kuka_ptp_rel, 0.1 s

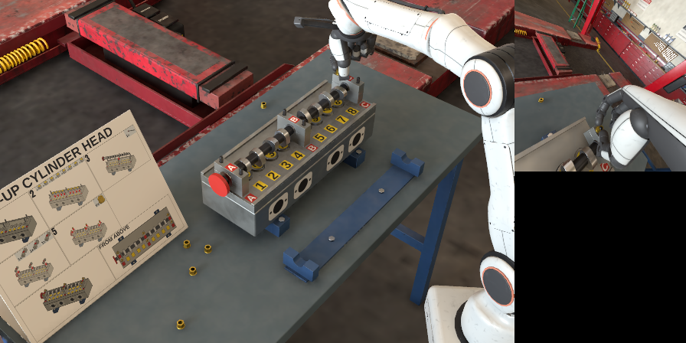R joints 57 21 85 -46 56 40, 373 -616 186, 0 0 -100, -12 -99 0, 0, tips 13 53 155, 33 76 157, 9 63 99, -14 58 88, -31 58 80. Torso joints 416. Base. Camera 478 805 1178, 5 -73 -68, -100 -7 0

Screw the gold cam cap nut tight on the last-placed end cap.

GRIP(0.6)
SET_thumb({thumb_x 1.5, thumb_y -0.3, thumb_z -0.1})
SET_index({index_x -1.6, index_y 0.6, index_z 0.2})
